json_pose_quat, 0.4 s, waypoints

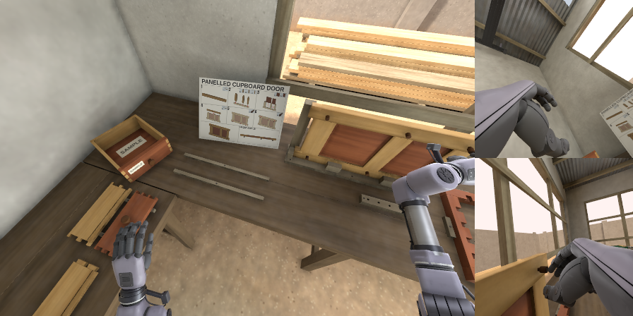R 536 -731 278, 60 -62 -51, -38 -78 50, 24, tips 15 27 124, 22 66 125, 5 67 126, -11 40 66, -27 38 59. L 394 260 171, 98 0 -18, -18 0 -98, 62, tips 15 -8 124, 24 -85 125, 5 -86 125, -14 -86 122, -36 -86 109. Base. Head -3 54. Camera 231 -3 751, 59 -3 -81, -5 -100 0
{"right": {"position": [0.536, -0.731, 0.278], "rotation": [0.323, 0.866, -0.078, 0.374], "gripper": 0.024, "thumb": [0.015, 0.027, 0.124], "index": [0.022, 0.066, 0.125], "middle": [0.005, 0.067, 0.126], "ring": [-0.011, 0.040, 0.066], "little": [-0.027, 0.038, 0.059]}, "left": {"position": [0.394, 0.260, 0.171], "rotation": [0.453, -0.541, 0.543, -0.454], "gripper": 0.062, "thumb": [0.015, -0.008, 0.124], "index": [0.024, -0.085, 0.125], "middle": [0.005, -0.086, 0.125], "ring": [-0.014, -0.086, 0.122], "little": [-0.036, -0.086, 0.109]}, "base": [0.000, 0.000, 0.000], "head": [-0.053, 0.941]}

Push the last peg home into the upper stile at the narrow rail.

{"right": {"position": [0.551, -0.736, 0.281], "rotation": [0.322, 0.866, -0.074, 0.376], "gripper": 0.025, "thumb": [0.015, 0.026, 0.124], "index": [0.023, 0.067, 0.125], "ring": [-0.011, 0.041, 0.066]}, "left": {"position": [0.398, 0.259, 0.172], "rotation": [0.454, -0.540, 0.542, -0.456], "thumb": [0.015, -0.009, 0.124], "index": [0.024, -0.086, 0.125], "ring": [-0.014, -0.085, 0.122]}, "head": [-0.056, 0.941]}
